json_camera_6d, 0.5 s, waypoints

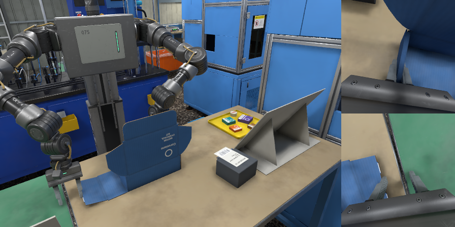R -364 307 824, 13 96 23, -86 23 -45, 59. L 7 191 1003, 28 96 -1, -86 25 -45, 9. Base. Camera 633, -4 -90 -43
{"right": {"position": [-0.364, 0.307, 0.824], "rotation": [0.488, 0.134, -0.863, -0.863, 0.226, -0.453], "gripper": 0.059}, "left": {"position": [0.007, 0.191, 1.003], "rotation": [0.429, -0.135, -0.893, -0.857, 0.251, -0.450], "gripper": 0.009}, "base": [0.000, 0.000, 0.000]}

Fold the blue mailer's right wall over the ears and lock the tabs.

{"right": {"position": [-0.340, 0.276, 0.816], "rotation": [0.460, -0.008, -0.888, -0.780, 0.475, -0.408], "gripper": 0.060}, "left": {"position": [0.010, 0.202, 1.007], "rotation": [0.403, -0.175, -0.898, -0.861, 0.259, -0.437], "gripper": 0.000}, "base": [0.000, 0.000, 0.000]}
